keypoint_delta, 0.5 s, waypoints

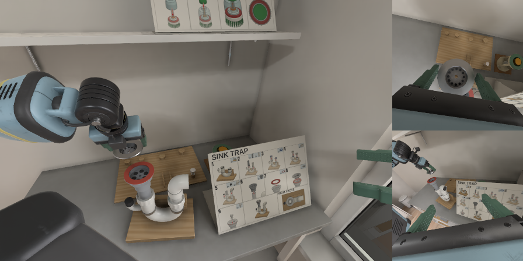R 308 224 210, -68 40 61, 68 4 73, 110. L -207 305 389, -11 86 49, 97 0 23, 87. Base. Camera 645, 0 55 84, 100 0 0

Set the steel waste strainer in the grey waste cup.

R500500500500499499500499499 L595510440439500514478499449 B500500500
